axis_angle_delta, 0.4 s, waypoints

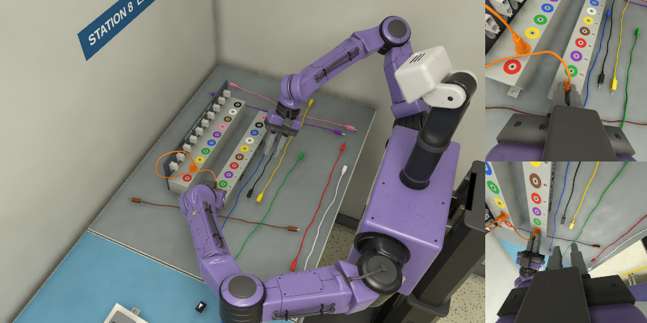R 435 -86 172, 14 43 -89, -86 -39 -32, 21. L 559 52 59, 13 -68 -72, -98 -18 -1, 11. Base. Camera 150 740 1149, 27 -59 -76, -91 -42 0

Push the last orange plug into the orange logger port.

right position: 0.3 0.0 -0.1; rotation: 0.18 0.98 -0.03 0.2
left position: 0.0 0.0 -0.4; rotation: 0.88 0.47 -0.04 1.5; gripper: 0.0
base: 0.0 0.0 0.0
